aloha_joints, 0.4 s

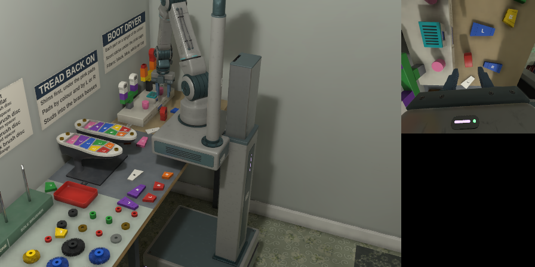R joints 33 27 -7 131 10 23 32, 348 -238 148, 0 1 -100, -99 -16 0, 46. Torso joints 588. Base. Camera -612 1588 1174, 32 -79 -52, -92 -39 3
[0.581, 0.472, -0.130, 2.280, 0.167, 0.400, 0.558, 0.42, 0.588, 0.000, 0.000, 0.000]

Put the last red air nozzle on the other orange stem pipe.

[0.623, 0.592, -0.084, 2.285, 0.199, 0.271, 0.513, 0.42, 0.588, 0.000, 0.000, 0.000]
